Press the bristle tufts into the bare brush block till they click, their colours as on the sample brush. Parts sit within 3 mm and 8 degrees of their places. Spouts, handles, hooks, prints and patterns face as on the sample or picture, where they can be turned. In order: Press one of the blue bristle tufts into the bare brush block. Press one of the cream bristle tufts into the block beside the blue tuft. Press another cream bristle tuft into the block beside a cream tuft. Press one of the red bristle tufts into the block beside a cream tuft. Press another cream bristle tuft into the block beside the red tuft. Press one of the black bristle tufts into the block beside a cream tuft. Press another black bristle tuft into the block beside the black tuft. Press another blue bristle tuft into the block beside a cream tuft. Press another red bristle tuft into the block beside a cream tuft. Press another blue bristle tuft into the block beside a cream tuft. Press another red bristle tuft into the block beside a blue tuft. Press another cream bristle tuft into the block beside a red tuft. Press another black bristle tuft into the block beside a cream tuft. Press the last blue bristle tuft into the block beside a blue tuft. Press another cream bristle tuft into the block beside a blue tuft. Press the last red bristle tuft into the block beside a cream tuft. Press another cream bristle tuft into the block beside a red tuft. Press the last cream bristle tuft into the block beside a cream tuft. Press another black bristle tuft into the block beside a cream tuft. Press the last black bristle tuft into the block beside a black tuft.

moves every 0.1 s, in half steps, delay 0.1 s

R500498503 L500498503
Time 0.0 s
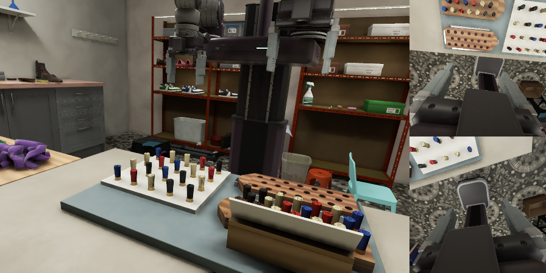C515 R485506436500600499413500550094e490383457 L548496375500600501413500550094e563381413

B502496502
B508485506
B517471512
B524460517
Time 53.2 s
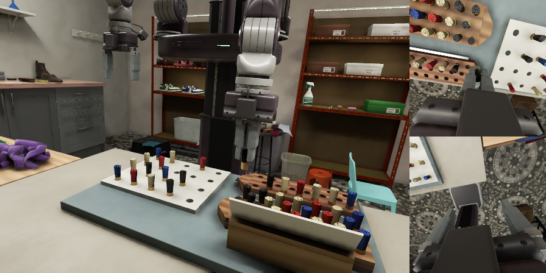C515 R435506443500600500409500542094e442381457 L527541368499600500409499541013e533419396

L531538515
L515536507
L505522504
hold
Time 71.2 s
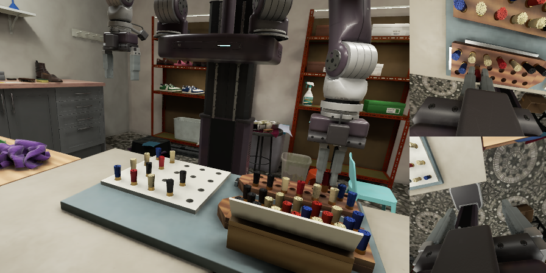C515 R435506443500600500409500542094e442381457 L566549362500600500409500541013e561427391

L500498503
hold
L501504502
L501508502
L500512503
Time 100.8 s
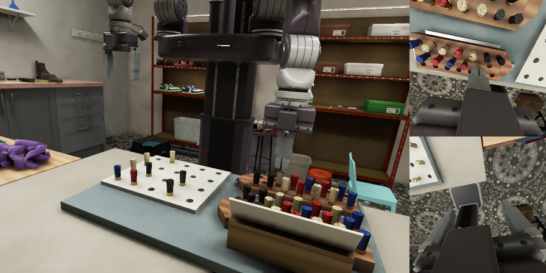C515 R435506443500600500409500542094e442381457 L546546371500600500409500541000e547421394

L501506502
L500508503
L500512503
L501516502
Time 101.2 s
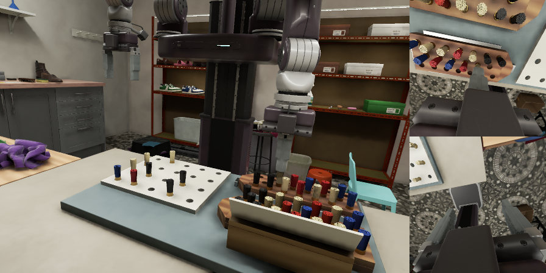C515 R435506443500600500409500542094e442381457 L546547371500600500409500541000e547423393

L501516502
L500522503
L500528500
L501532502
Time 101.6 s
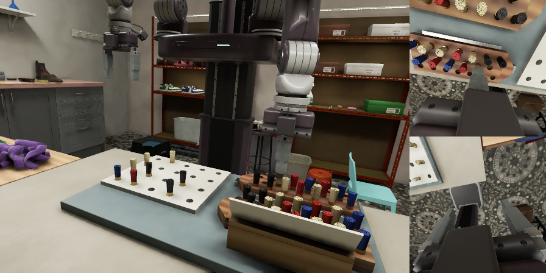C515 R434506444500600499409500542094e442381457 L546548371500600499409500541000e547424393

hold
L501530502
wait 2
L501502502
L500476503
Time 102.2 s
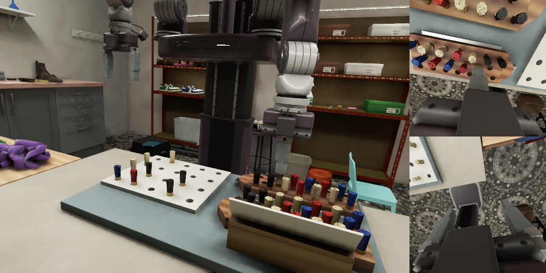C515 R434506444500600499409500542094e442381457 L546548371500600499409500541000e547425393

L491466501
L475468503500500500500
L449480508
L424486504500500500525
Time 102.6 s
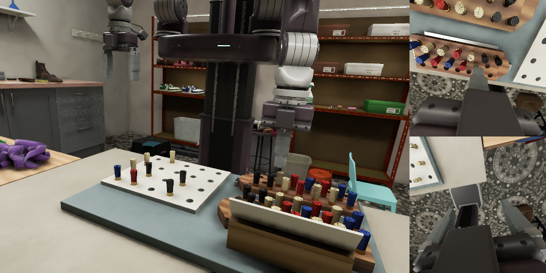C515 R435506443500600500409500542094e442381457 L544544371500600500409500541000e545420394

L405494503
L397498501
L394500504
L392498505
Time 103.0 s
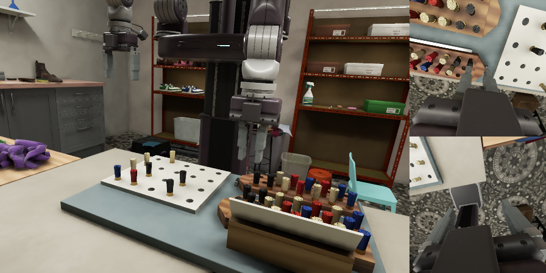C515 R435506443500600500409500542094e442381457 L526542371501600500409501541025e532419396

L392502505
L395504502
L409518505
L428532503
